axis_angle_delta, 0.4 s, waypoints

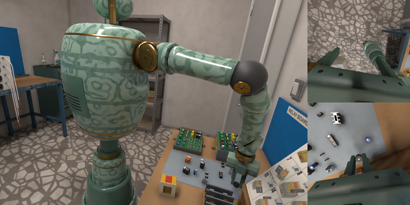R 209 -590 46, 1 -1 -100, 11 -99 1, 20. L 365 436 440, 0 -1 -100, 0 -100 1, 110. Base. Camera -448 -634 554, 74 59 -32, 64 -77 7

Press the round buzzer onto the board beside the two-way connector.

right position: 3.2 6.2 3.0; rotation: 0.15 -0.05 0.99 2.8; gripper: 0.0
left position: 0.0 0.1 0.0
base: 0.0 0.0 0.0
